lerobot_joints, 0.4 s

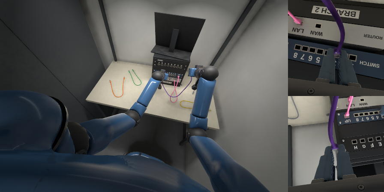R joints -7 33 101 5 -84 -4, 726 -119 264, 76 18 -63, -22 97 0, 11. L joints -13 32 77 -4 -54 8, 781 65 143, 81 -13 -57, 13 99 -5, 11. Torso joints 665. Base. Camera 99 22 742, 56 19 -81, 32 -95 0
{"right_j1.pos": -6.9, "right_j2.pos": 33.5, "right_j3.pos": 101.5, "right_j4.pos": 4.8, "right_j5.pos": -84.3, "right_j6.pos": -4.1, "right_grip.pos": 12, "left_j1.pos": -13.0, "left_j2.pos": 31.9, "left_j3.pos": 77.5, "left_j4.pos": -3.5, "left_j5.pos": -54.5, "left_j6.pos": 7.6, "left_grip.pos": 12, "t1.pos": 665.3, "forward.pos": 0.0, "left.pos": 0.0, "turn_left.pos": 0.0}

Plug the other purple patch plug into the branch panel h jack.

{"right_j1.pos": -6.9, "right_j2.pos": 33.5, "right_j3.pos": 101.5, "right_j4.pos": 4.8, "right_j5.pos": -84.4, "right_j6.pos": -4.1, "right_grip.pos": 5, "left_j1.pos": -16.4, "left_j2.pos": 37.3, "left_j3.pos": 72.1, "left_j4.pos": -15.2, "left_j5.pos": -63.0, "left_j6.pos": 17.2, "left_grip.pos": 6, "t1.pos": 665.2, "forward.pos": -0.1, "left.pos": 0.1, "turn_left.pos": 0.0}
